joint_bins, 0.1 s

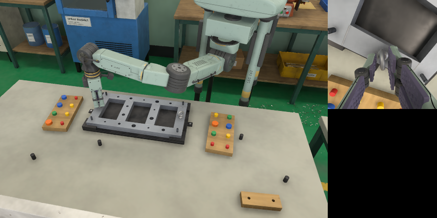R joints 7 100 84 73 82 98 143, 665 -423 69, 0 0 -100, 69 72 0, 19. Torso joints 572. Base. Camera 1320 262 806, -67 -35 -66, -47 88 1

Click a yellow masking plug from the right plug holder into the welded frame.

129 131 126 126 126 131 129 70 128 128 128 128
